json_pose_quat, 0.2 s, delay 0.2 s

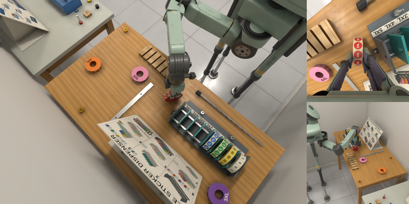R 607 -99 91, 0 0 -100, 50 86 0, 24. Base. Camera 900 89 904, -22 -26 -94, -70 72 -3
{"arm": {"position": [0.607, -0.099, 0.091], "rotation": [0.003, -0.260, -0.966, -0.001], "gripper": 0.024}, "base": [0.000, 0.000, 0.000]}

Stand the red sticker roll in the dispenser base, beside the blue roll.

{"arm": {"position": [0.611, -0.082, 0.154], "rotation": [0.002, -0.216, -0.976, -0.001], "gripper": 0.000}}
